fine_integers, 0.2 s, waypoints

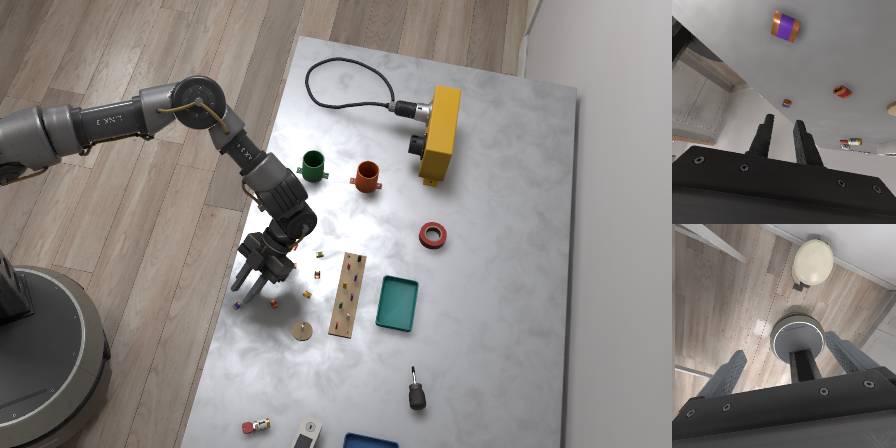R 455 36 275, 0 0 -100, 0 -100 0, 110. L 362 620 47, 27 -67 -69, 93 38 0, 28. Camera 1026 443 1559, -43 25 -87, 40 92 6
45528,3573,27506,31407,-5,4,11000,36230,61961,4677,13503,20000,-5698,2814

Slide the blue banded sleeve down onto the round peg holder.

45554,3565,27505,31409,-3,-2,11000,36658,60902,1877,13438,20047,-5672,2814
